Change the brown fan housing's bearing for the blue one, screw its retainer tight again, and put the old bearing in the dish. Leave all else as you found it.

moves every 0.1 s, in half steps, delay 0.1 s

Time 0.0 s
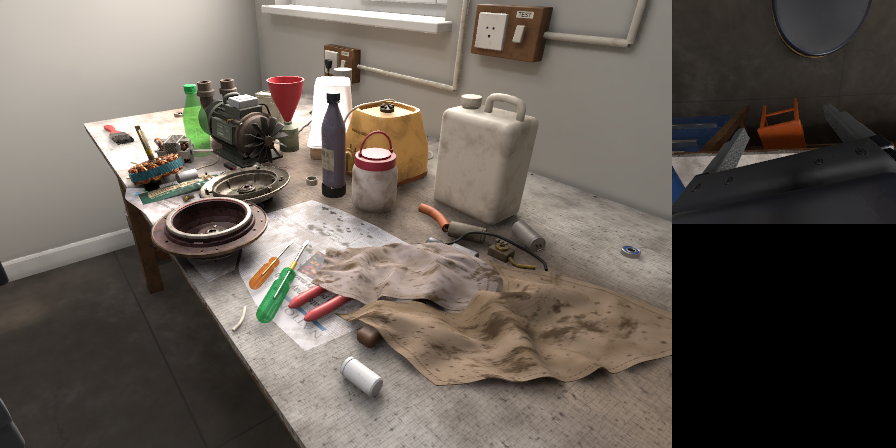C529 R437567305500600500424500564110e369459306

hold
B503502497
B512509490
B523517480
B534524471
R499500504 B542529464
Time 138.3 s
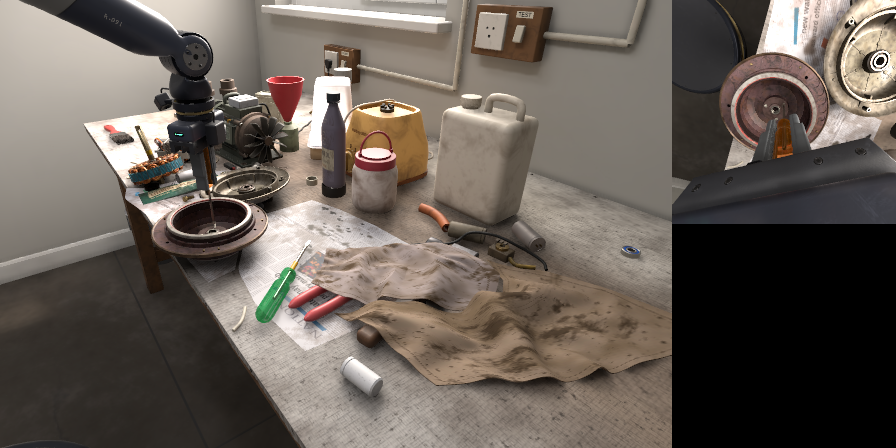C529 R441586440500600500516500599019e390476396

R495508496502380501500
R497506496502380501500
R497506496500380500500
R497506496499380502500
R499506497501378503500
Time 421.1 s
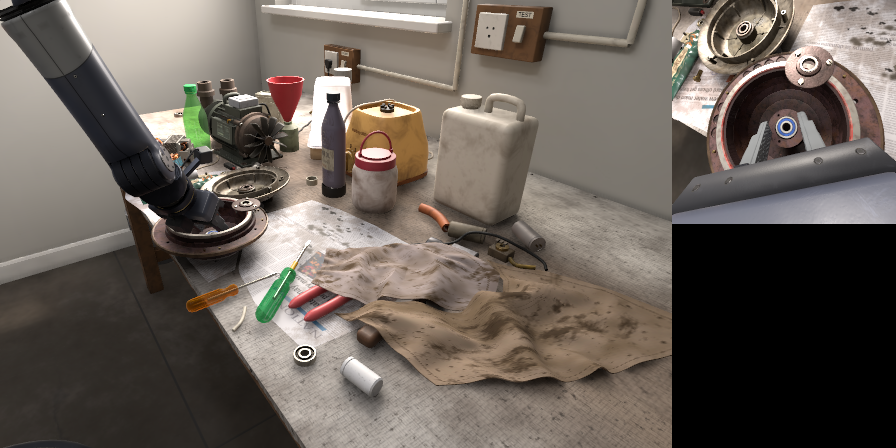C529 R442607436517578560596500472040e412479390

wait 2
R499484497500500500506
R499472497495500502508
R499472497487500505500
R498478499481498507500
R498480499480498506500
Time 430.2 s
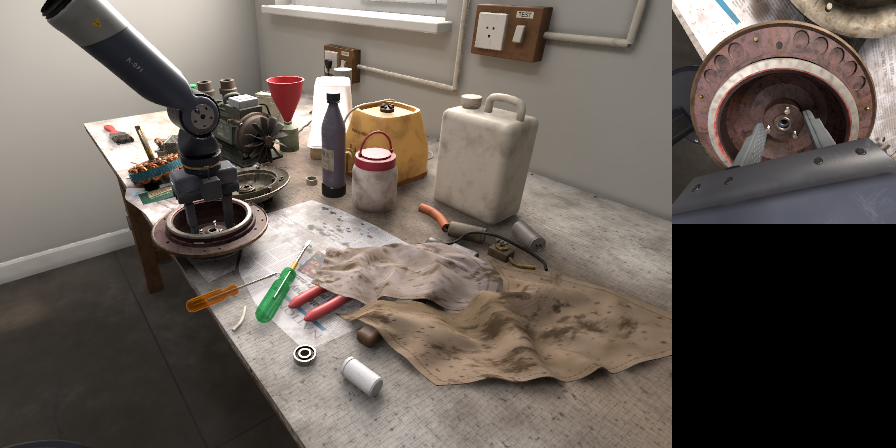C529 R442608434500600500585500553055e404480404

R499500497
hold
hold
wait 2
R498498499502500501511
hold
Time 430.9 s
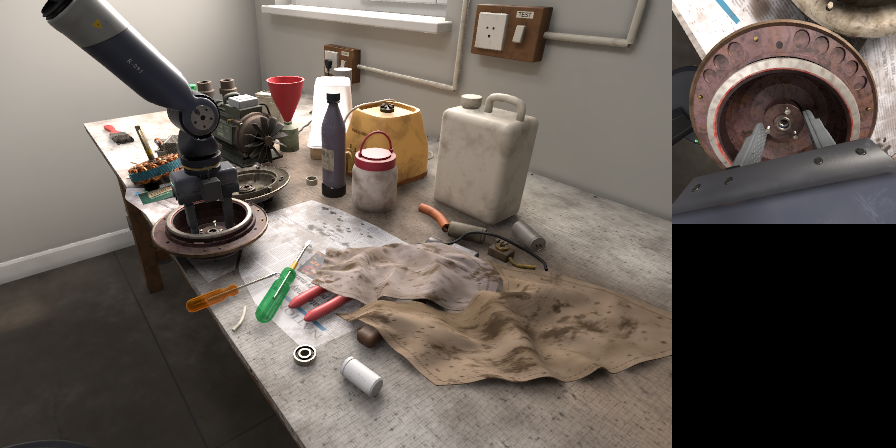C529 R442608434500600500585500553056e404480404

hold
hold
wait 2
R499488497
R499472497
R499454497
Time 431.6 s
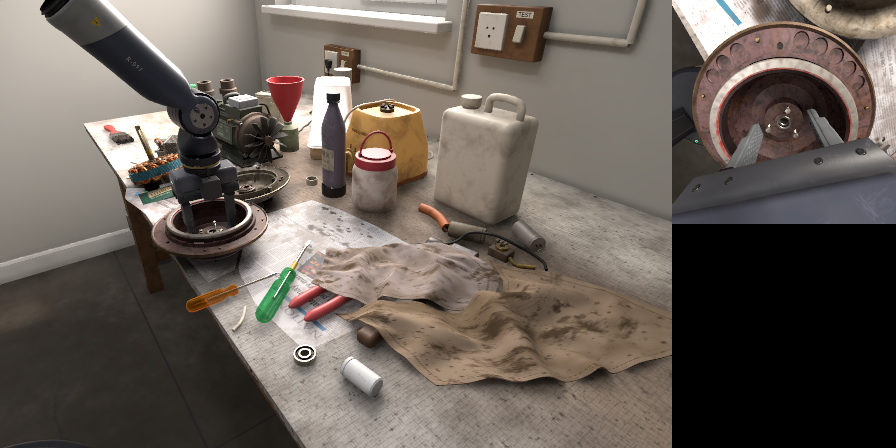C529 R442606434499600500585500553066e403478403

R500442496501502498503
R501430485505512498500
R502428472510524498497
R504450458517540497500
R503480446524550496497
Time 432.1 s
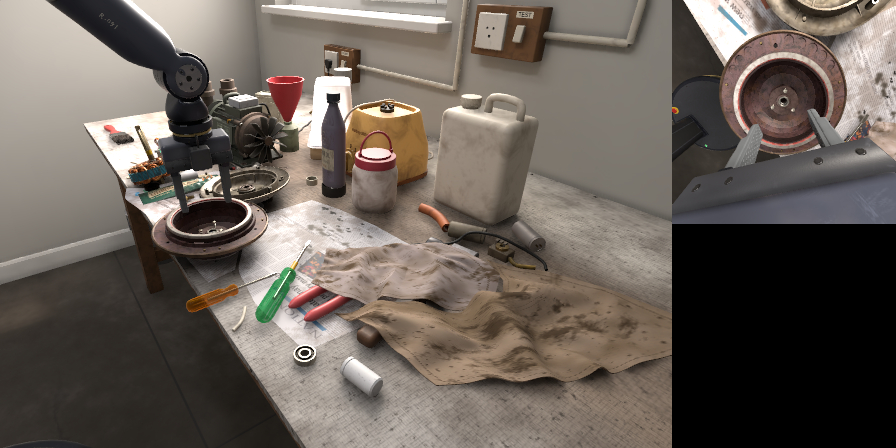C529 R442590429502600508593495537066e398465394

R504496440527554495500
R505496438524556496497
R505496438524556496500
R506494441525554494497
R505496443522550495500
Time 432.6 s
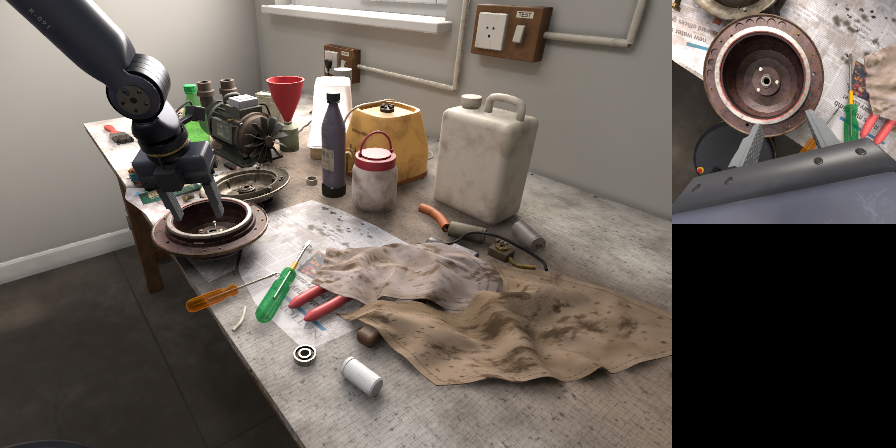C529 R444589414514596526599488489059e398459383

R504496449520546496497
R505496456517540497500
R505496461517534497497
R504498464514530498500
R503498466512530497497
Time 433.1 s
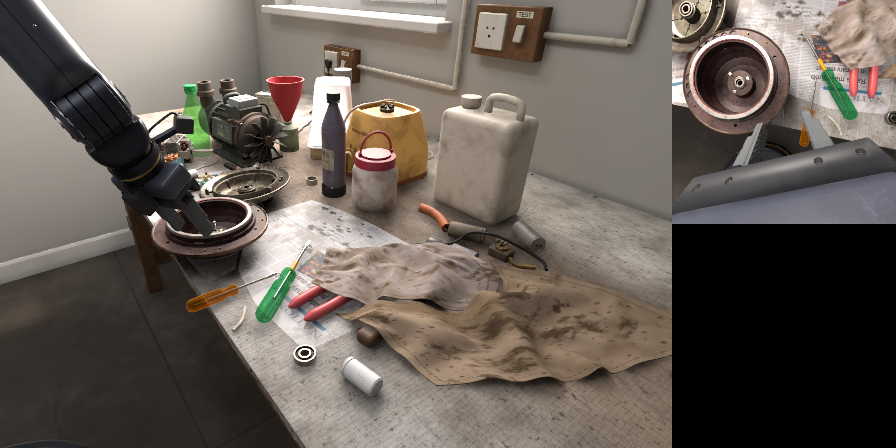C529 R445588400530589534585491448053e400456372

R503496466515532496500
R504498464518532495497
R503504466520530492500
R503512466521528488500
R503524470527524480500
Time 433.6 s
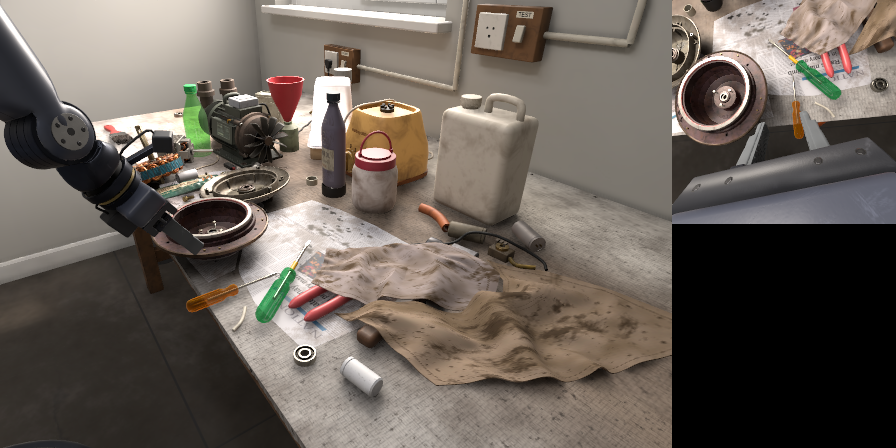C529 R446589391545581538567498425047e404459366

R502538472532520469500
R500542478530514465500
R495542487525506465503
R494534495521502470500
R495524497516500476497
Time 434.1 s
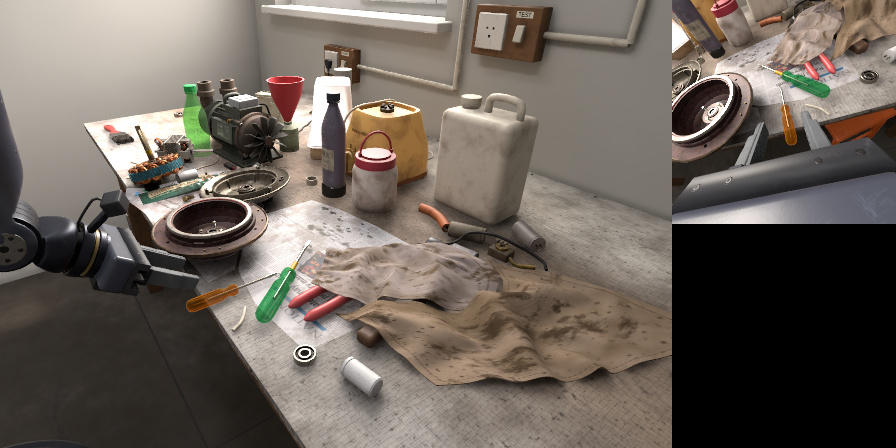C529 R446599387568555548558500419050e421480360

R498512499509500486500
hold
hold
R497500501
hold
R498500499502500501503
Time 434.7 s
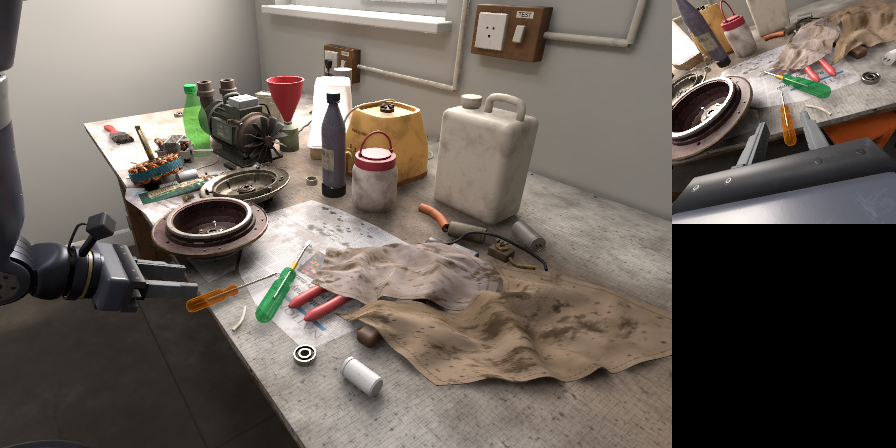C529 R446601386572547551558500418046e427493358

hold
R500498500500500500497
hold
hold
R498500499
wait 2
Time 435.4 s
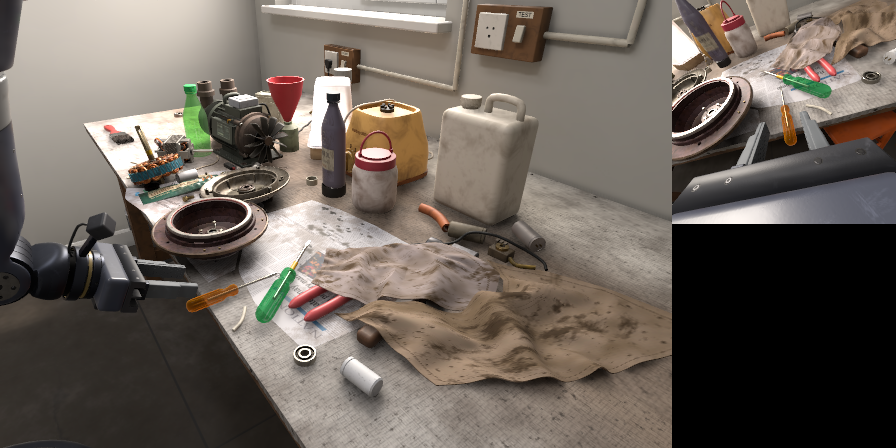C529 R446601386572547551558500418046e427493357

R502506501505500494497
R505512504509500486500
R510518507514500480506
R512522508518500475500
R510526507520500472500
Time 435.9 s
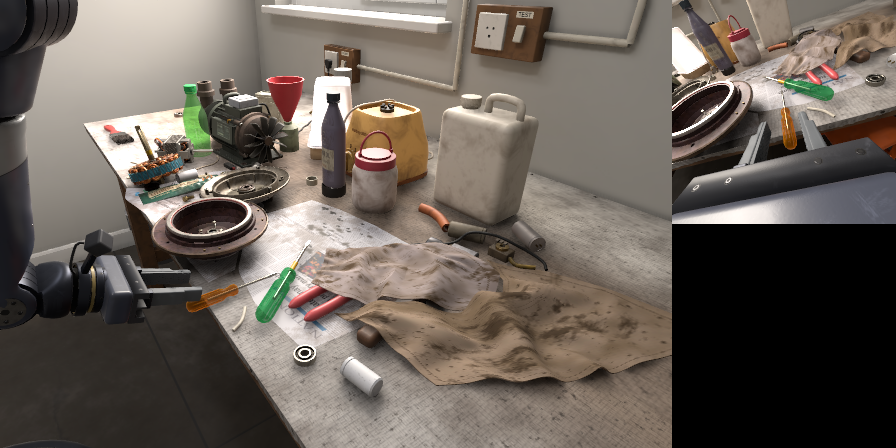C529 R448605388577531555558500418042e431508356

R510526507520500472500
R510526507520500472500
R509524509517500473494
R521518517513500482500
R535510525508500488496
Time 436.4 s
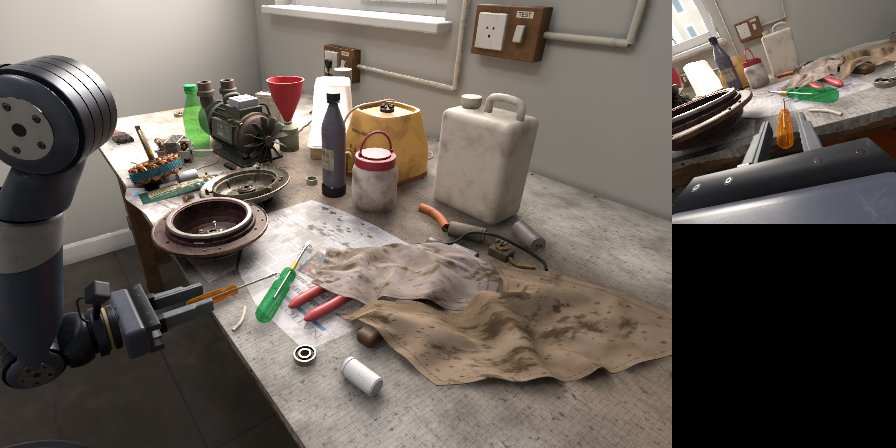C529 R452612391581503558558500419036e433531358

R535504525
R528502520
R520500514
R514500509500500500496
R512498508
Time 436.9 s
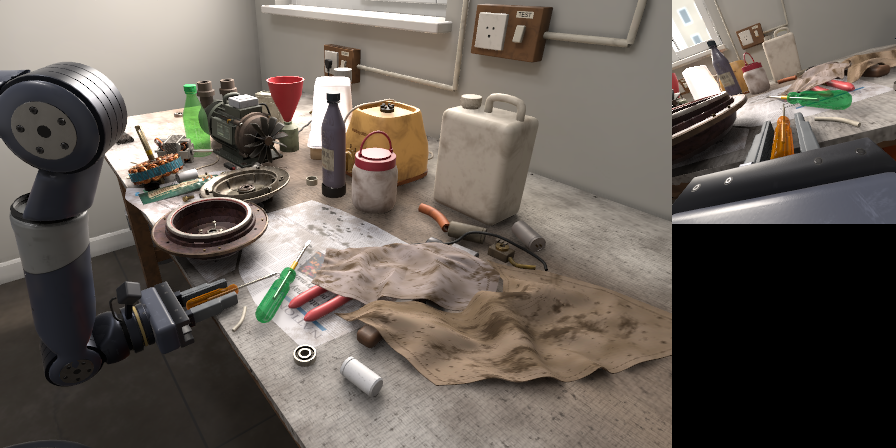C529 R459613396581500558558500419028e432531364

R509498509
R505498504
hold
hold
R498500499500500500472
hold
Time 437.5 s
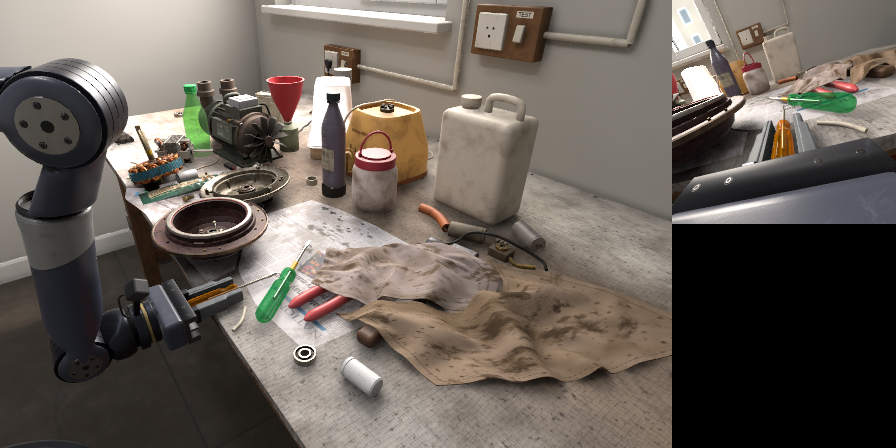C529 R460613397581500558558500419028e432531365

hold
R500498500
hold
hold
hold
R500480500498500504500
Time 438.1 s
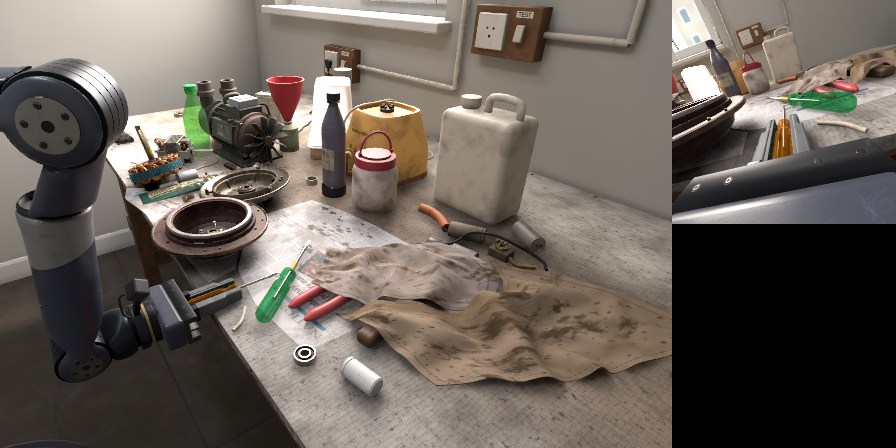C529 R460613397581500558558500419019e432531365

R501460503496500509500
R510444507486500520500
R516434512476500531500
R513426519470500539500
R506426525468500545500
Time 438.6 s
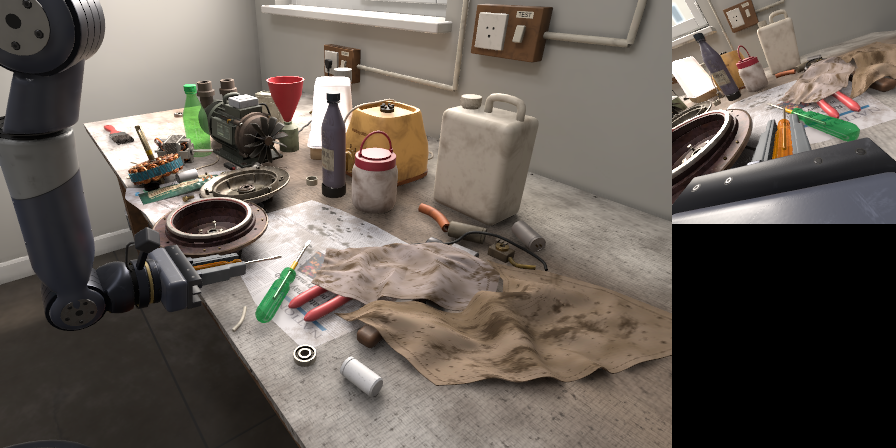C529 R463600399579522557558500419019e430508367

R499432526469500547500
R490442526470500545500
R487448527469498543500
R484452528470496539500
R484462524474496532500
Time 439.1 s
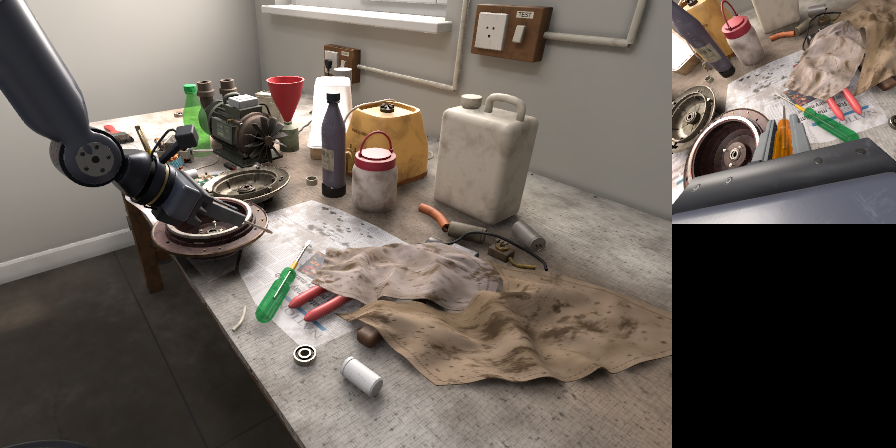C529 R462583407561566545559500419019e408465374

R485472517480494524500
R488484512486494516500
R494490508489496510500
R494492508492496507500
R494492508495498506500
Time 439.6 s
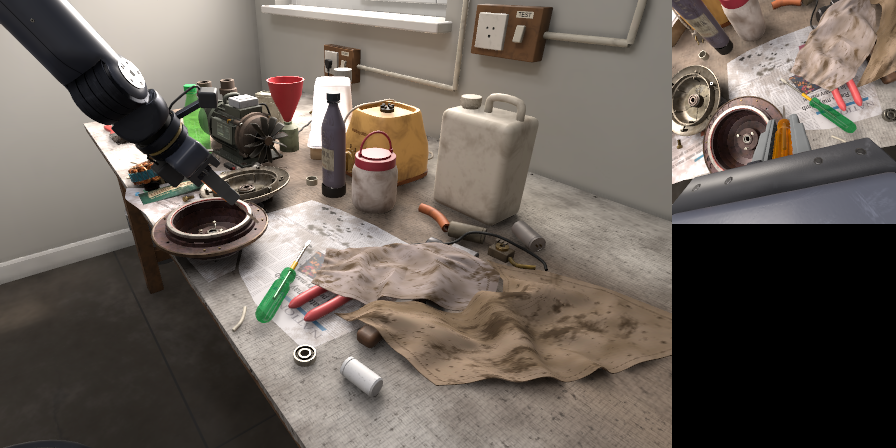C529 R459578412546581535563498422019e396455376

R492494507495498506500
R494496508495496506500
R494496508495494506500
R491494509495494506500
R487492514491492509500
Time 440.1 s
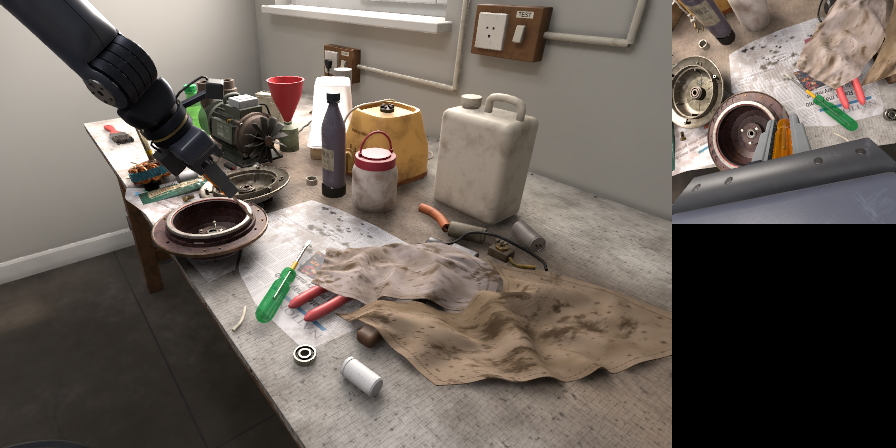C529 R458576414540586533566498425019e394454377

R482490520485488513500
R470490535476478517500
R460490547469468523500
R455490554466462526500
R455492554466462526500
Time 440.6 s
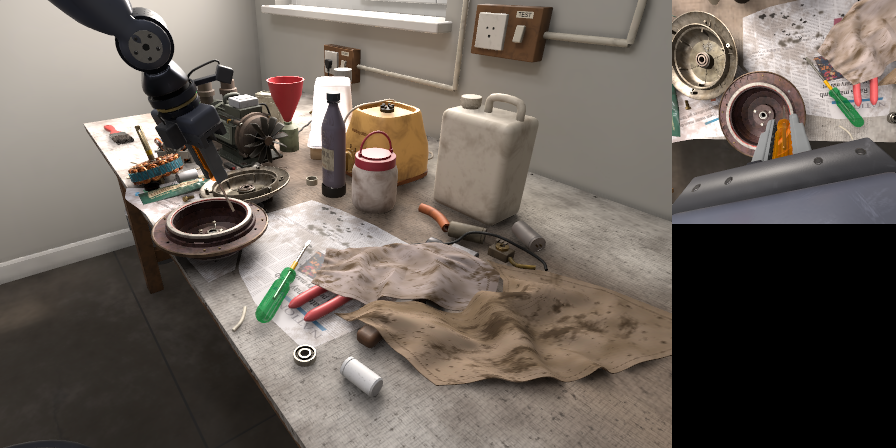C529 R449574425517597517583496444019e391454385

R459504549468464525500
R464518543475470521500
R477532525487482514500
R491534509496494505500
R498522499
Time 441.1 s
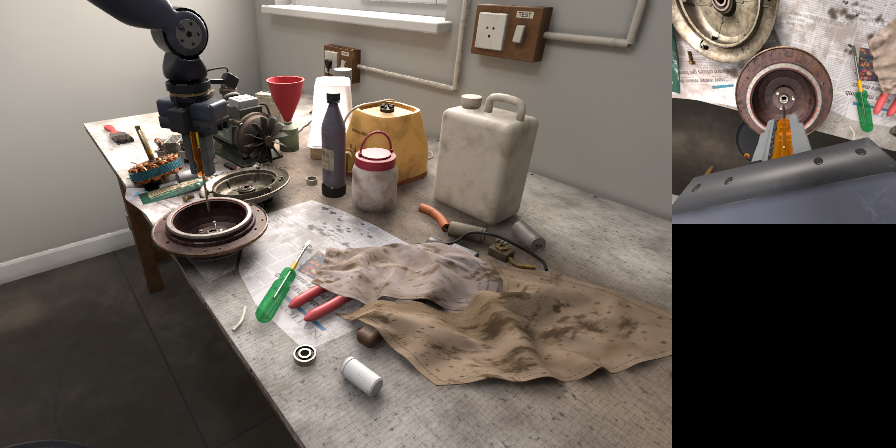C529 R442578435500600500593500464019e393461395

hold
hold
hold
hold
R498500499500452500500
R498500499500406500500
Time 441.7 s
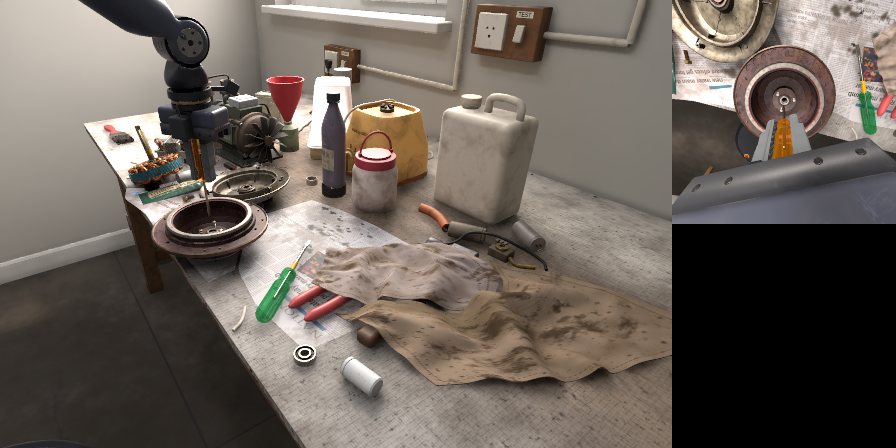C529 R442580435500600500595500468019e394463396

R498502499500390500500
R497504496500388500500
R497506496500388500500
R498506499500388500500
R498506499500388500500
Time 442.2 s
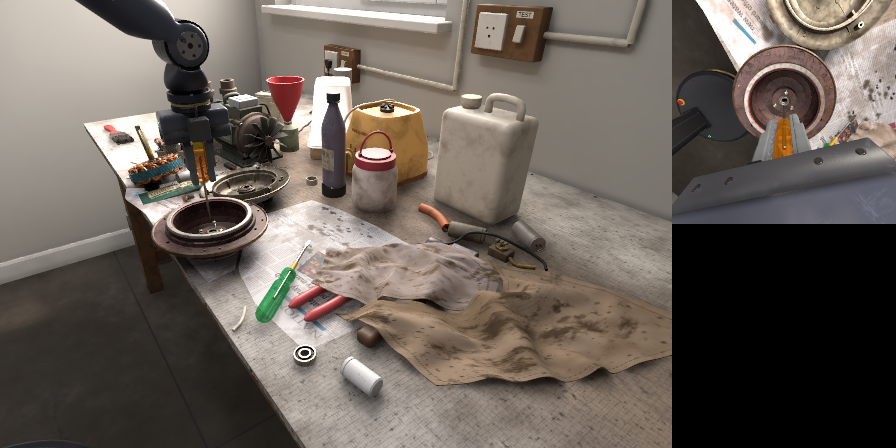C529 R441582435500600500575500566019e395464397

R497504501500388500500
R497502501500388500500
R498500504500386500500
R498500504500386500500
R498498504500388500500
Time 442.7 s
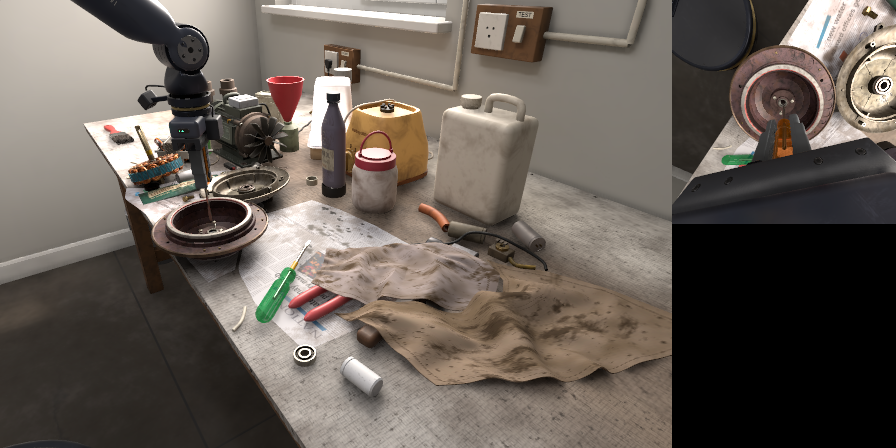C529 R441583436500600500477500597019e395464398

R499498506500388500500
R499498506500386500500
R497498505500386500500
R500498504500386500500
R500498504500386500500
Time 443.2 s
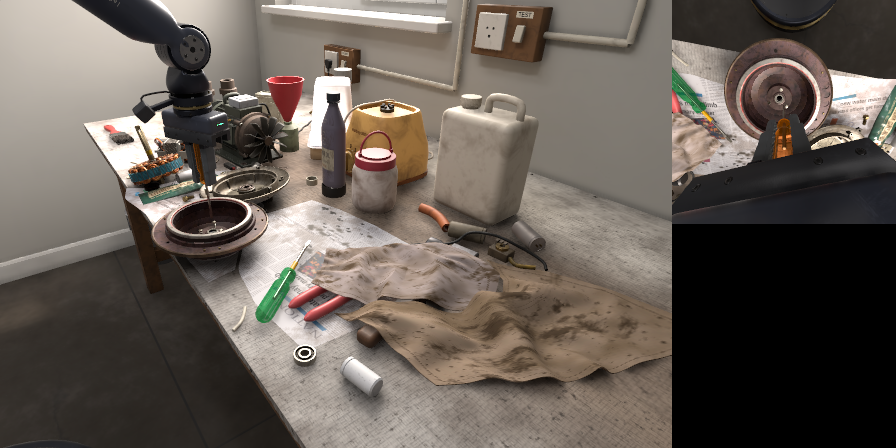C529 R441583438500600500407500537019e395465398

R500498504500388500500
R500498504501386498500
R498498504501388498500
R499498502500388500500
R500498500500386500500
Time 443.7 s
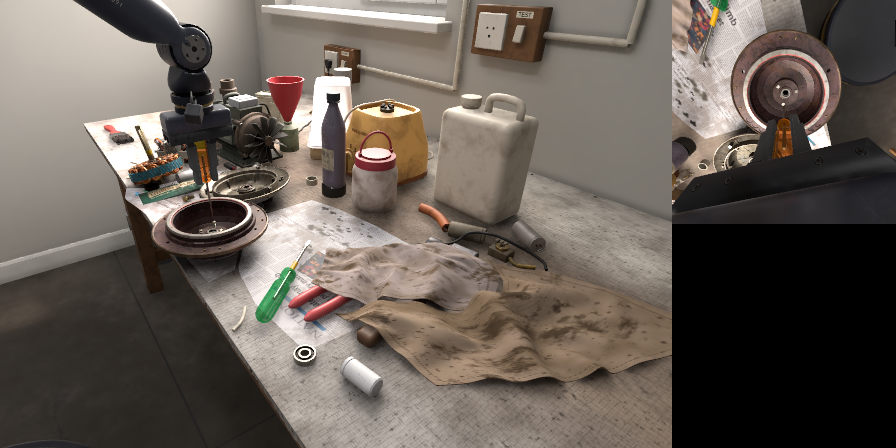C529 R441583439500600500430500428019e395466399

R500498500500386500500
R498498499500388500500
R498498499500388500500
R498498499500394500500
R498498499500436500500
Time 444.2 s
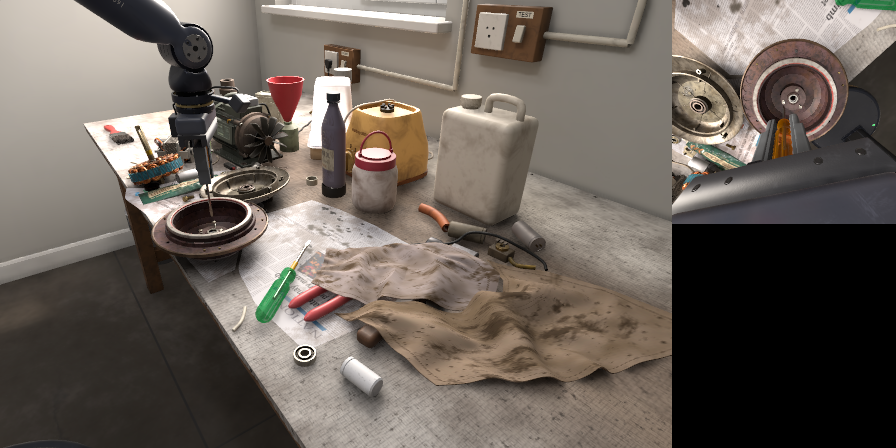C529 R441583440500600500529500404019e395466400

R498498499500478500500
hold
R499498497
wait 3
R499498497502498501500
hold
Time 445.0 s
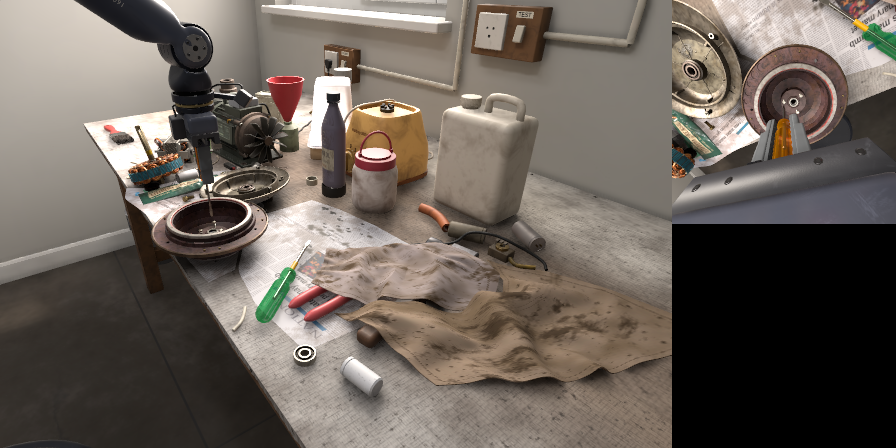C529 R441583440500600500546500411019e395466399

hold
hold
R501506498
R503514499
R503516499
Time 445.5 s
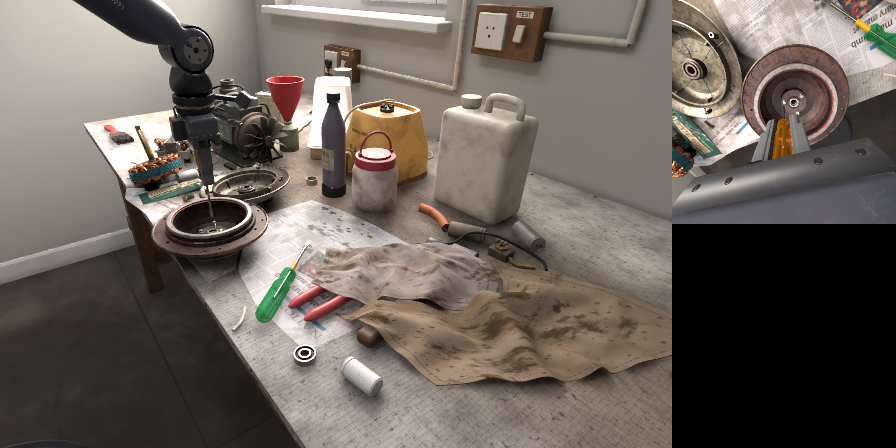C529 R441585440499600500547501412019e396467400

R501510498501510498500
R499504497501550498500
R499502497500594500500
R499502497500614500500
R498502499500620500500
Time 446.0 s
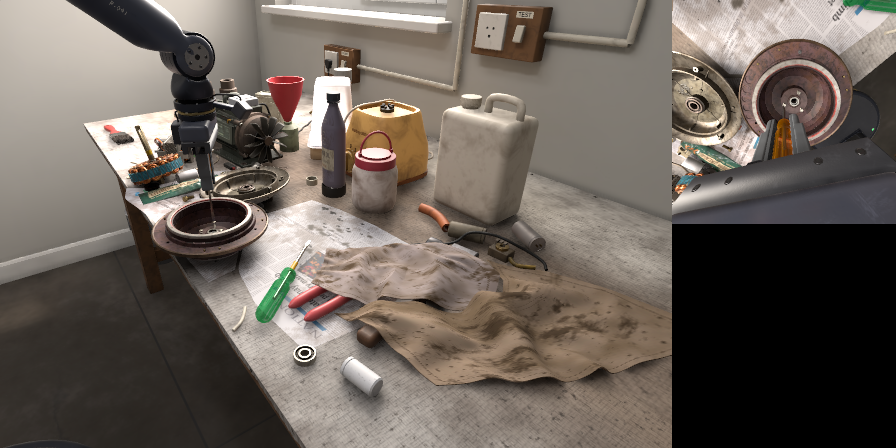C529 R442586440500600501490501400019e396468400

R498502499500620500500
R498502499500620500500
R498502499500618500500
R498502499502620501500
R498502499502620501500
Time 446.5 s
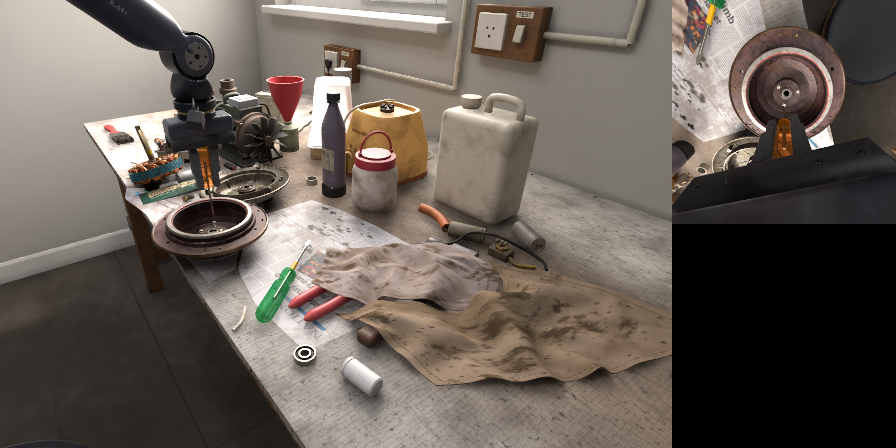C529 R441586440500600500411500455019e396468401

R498502499502620501500
R498502499500618500500
R498502499500618500500
R498502499502620501500
R498502499502620501500
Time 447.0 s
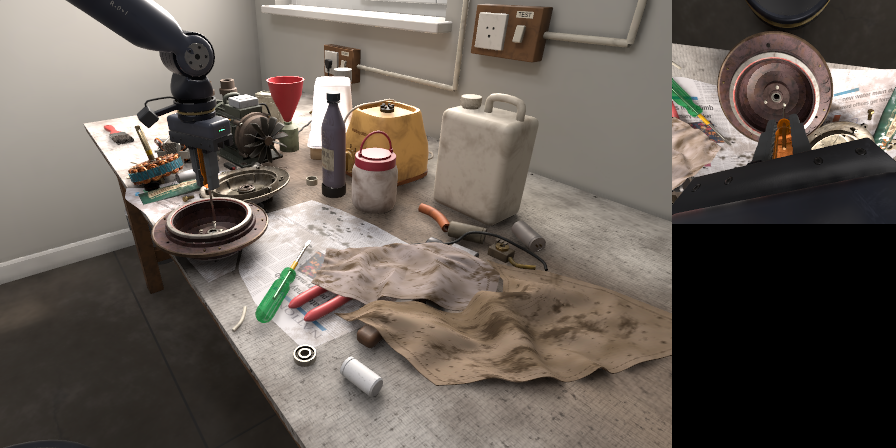C529 R441586440500600500428500570019e396468401

R498502499502620501500
R498502499500618500500
R500502500501618498500
R500502500501620498500
R500502500503620499500
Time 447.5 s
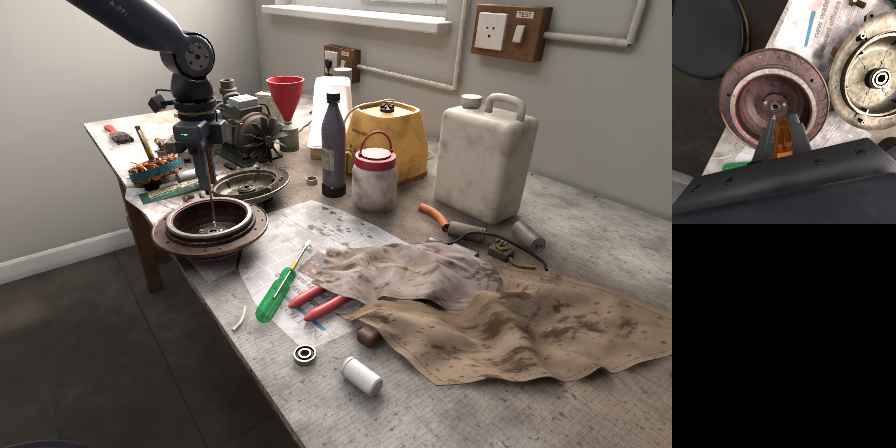C529 R441586440500600500521500598019e396468401

R498502499502618501500
R498502499502618501500
R498500499500618500500
R498500499500620500500
R499500497500618500500
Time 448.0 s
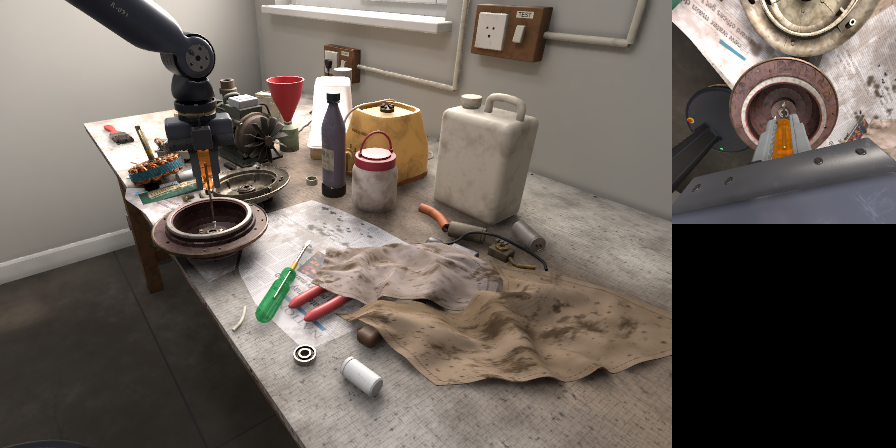C529 R441587440500600500599500512019e396468401

R499498497501618498500
R501498498501610498500
R500498500500568500500
hold
hold
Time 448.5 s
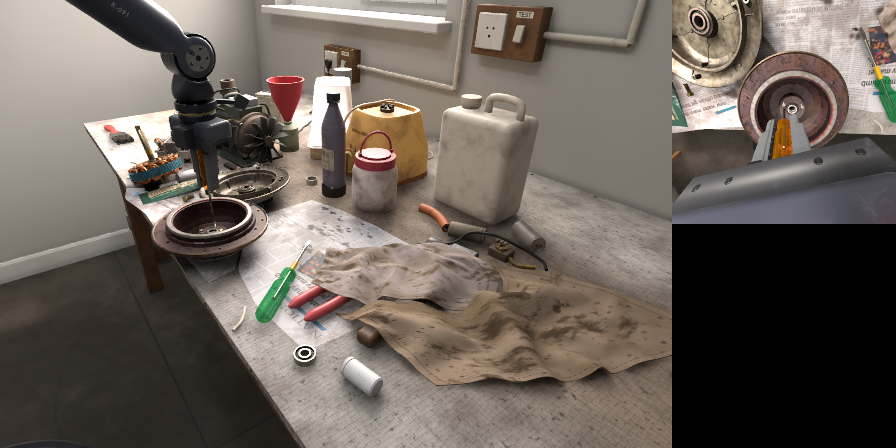C529 R441587440500600499581500441019e396468401

hold
R499498497503454499500
R499496497503408499500
R499492497500392500500
R499490497498392499500
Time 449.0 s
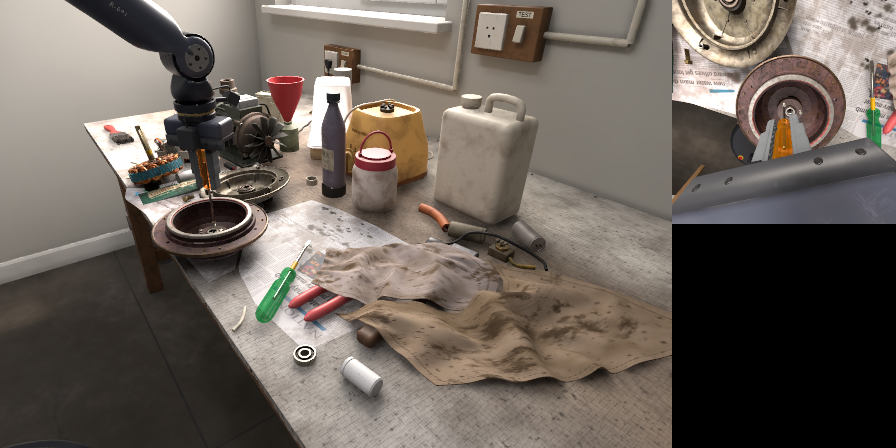C529 R441586440500600501598500481019e396468400

R499488497500390500500
R498488499500390500500
R499488497500392500500
R496490494500390500500
R495492491500392500500
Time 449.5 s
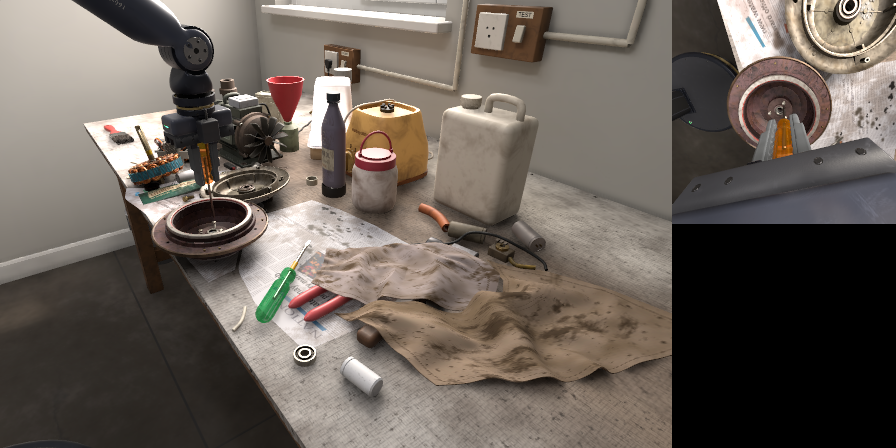C529 R441584440500600500566500575019e395466400

R494494490500390500500
R493496488500392500500
R492498485500392500500
R492498485500392500500
R492498485500392500500
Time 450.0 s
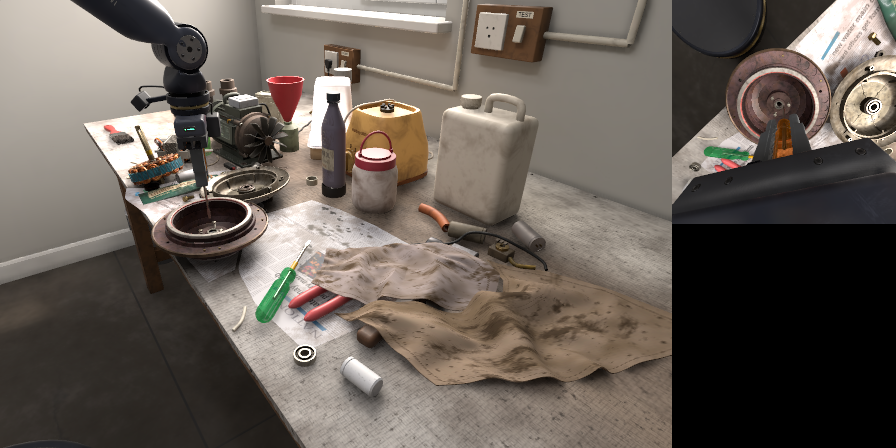C529 R439583437500600500460500592019e394464398

R492498485500390500500
R491500482500392500500
R492498483500392500500
R492498485500392500500
R493498488500392500500
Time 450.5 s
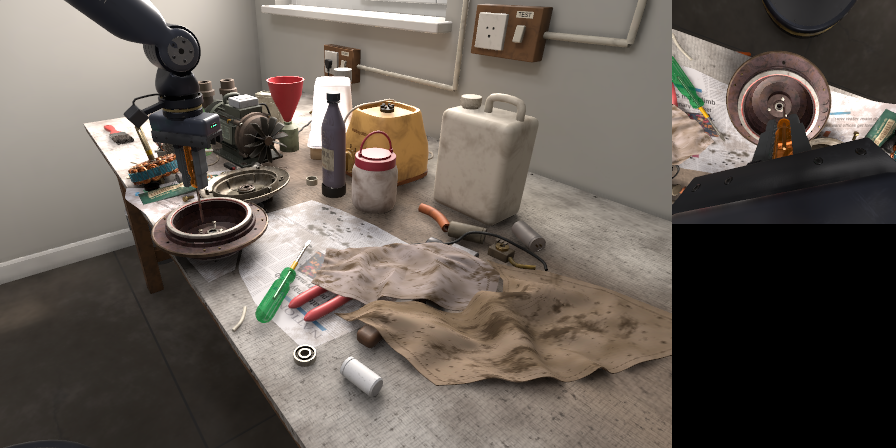C529 R438583433500600500403500523019e393462396

R494498488501392498500
R495498491501390498500
R496498494500392500500
R497498496498392499500
R499500497500390500500
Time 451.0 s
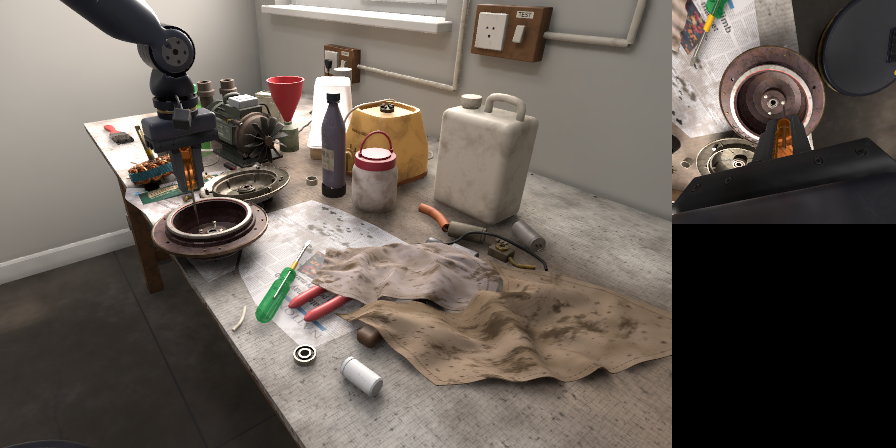C529 R436583431500600500431500428019e393461395

R499500497500390500500
R499498497501390498500
R498498499501392498500
R500498500500400500500
R500498500500436500500
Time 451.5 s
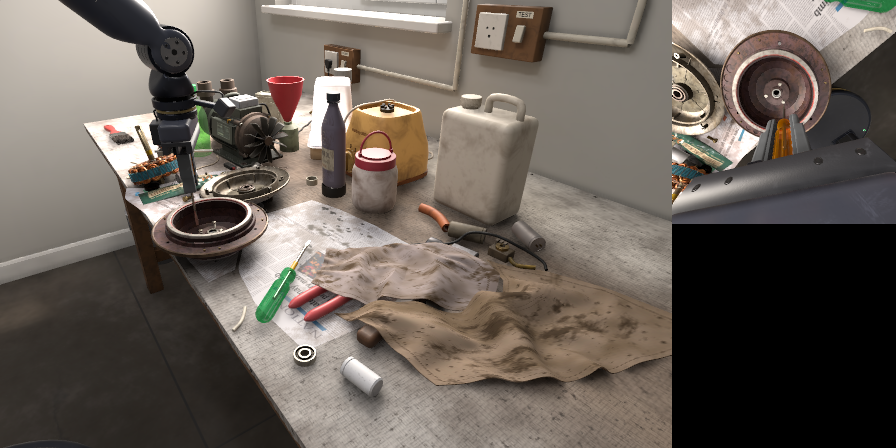C529 R436583431500600500535500406019e393461395

R499498497500478500500
hold
hold
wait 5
R502506501
R504514502
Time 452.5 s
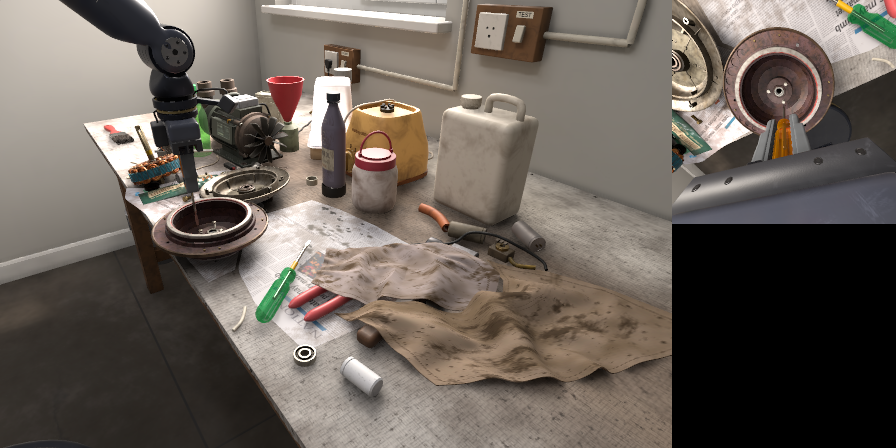C529 R437583431500600500544500410019e393462396

R503516499
R501512498500508500500
R499504497500548500500
R499502497500592500500
R497502496502616501500
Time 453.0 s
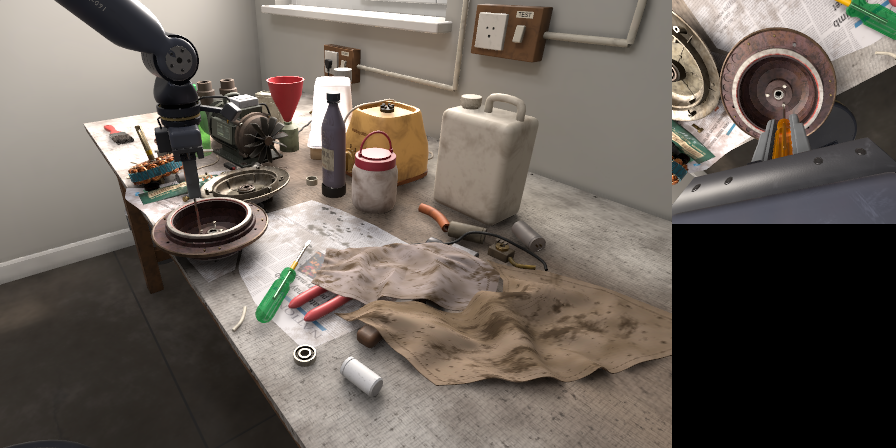C529 R437586431500600500530500405019e394463397

R497502496500618500500
R496502498500620500500
R498502499500620500500
R498502499500620500500
R498502499500620500500
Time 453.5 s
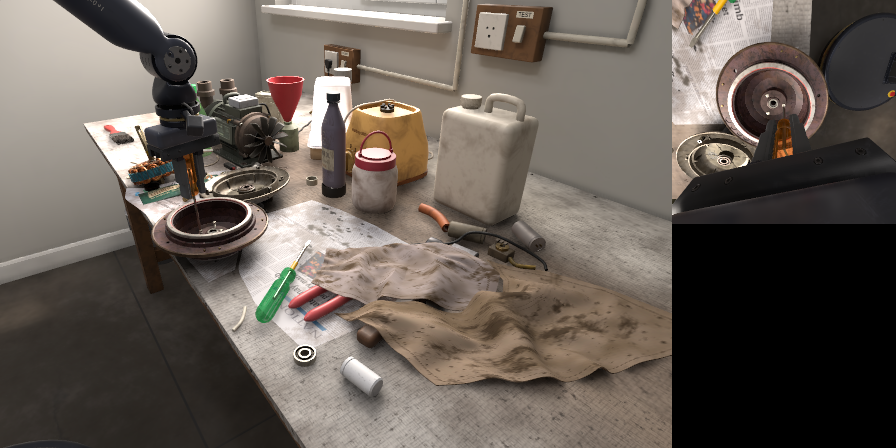C529 R437586431500600500428500430019e394463396

R498502499502620501500
R498502499502618501500
R498502499500618500500
R497502501500620500500
R498502499502620501500
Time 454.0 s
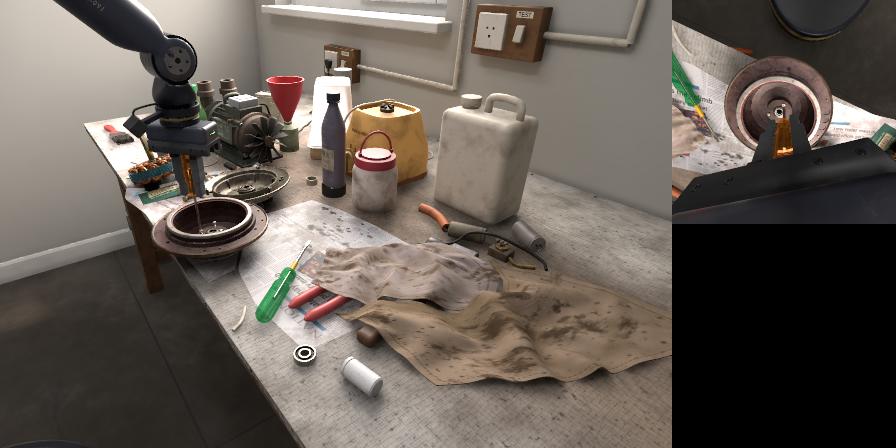C529 R437586431500600500406500534019e394463396

R498502499502618501500
R500502500502618501500
R500502500500618500500
R500502500500620500500
R500502500500620500500
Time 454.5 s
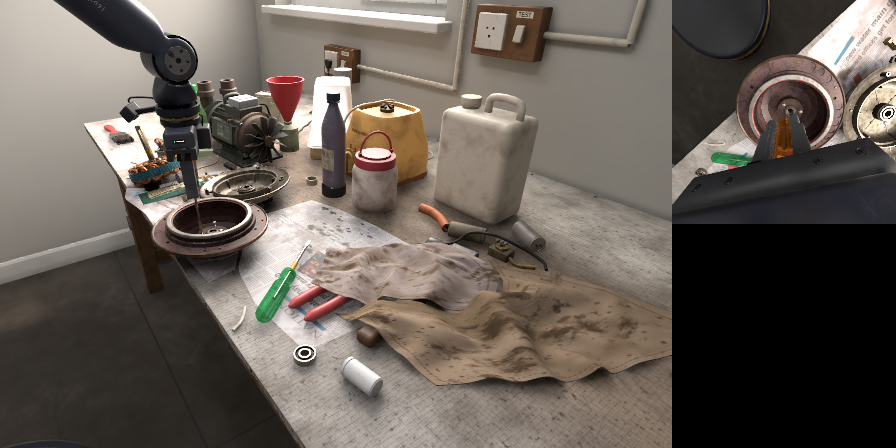C529 R437586432500600500501500600019e394463397

R498502499503620499500
R499502497503618499500
R501502498502618501500
R501502498500618500500
R499502497500620500500
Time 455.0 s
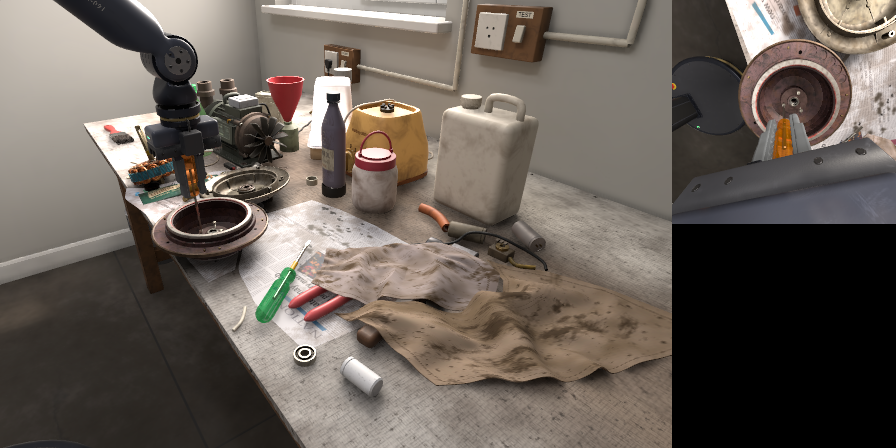C529 R437586432500600500590500543019e394463397

R499502497500620500500
R499502497500620500500
R499502497500612500500
R499502497500570500500
hold
